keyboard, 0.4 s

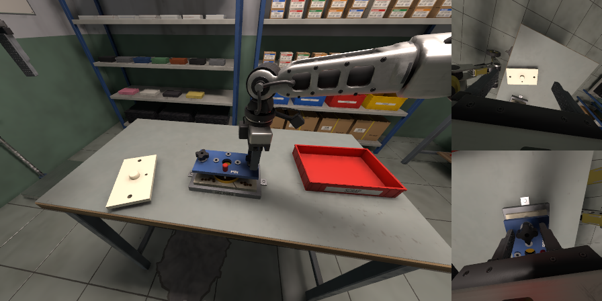R 78 297 317, 0 100 0, -3 0 -100, 52. L -431 78 306, 0 100 0, -4 0 100, 110. Base. Head 1 40. Camera 400, 0 64 76, 100 0 0

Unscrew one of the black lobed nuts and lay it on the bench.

R> e44 x40
